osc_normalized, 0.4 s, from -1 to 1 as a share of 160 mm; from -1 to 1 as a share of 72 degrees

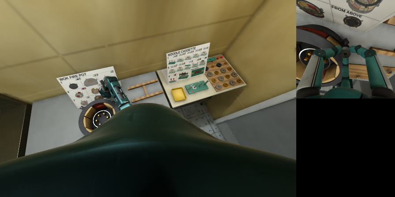R 450 289 134, 0 0 -100, 0 -100 0, 24, tips 0 -20 153, 17 10 153, -17 10 153. Base. Camera 89 -1 911, 41 -1 -91, -2 -100 0

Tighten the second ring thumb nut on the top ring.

[-0.001, -0.001, -0.002, -0.001, 0.001, -0.432, 0.91, 0.000, 0.106, -0.078, -0.113, -0.064, -0.106, 0.115, -0.064, -0.106, 0.000, 0.000, 0.000]
